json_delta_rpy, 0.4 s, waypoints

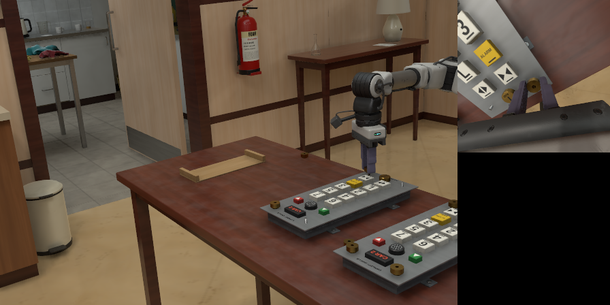R 560 -251 57, -1 0 -100, -12 -99 0, 24. Base. Camera 1336 1007 585, -28 -91 -30, -95 32 -8

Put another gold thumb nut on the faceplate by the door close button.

{"arm": {"position": {"x": 0.0, "y": 0.2, "z": -5.8}, "rotation": {"roll": 0.0, "pitch": 0.0, "yaw": -6.0}, "grip": 0.16}}
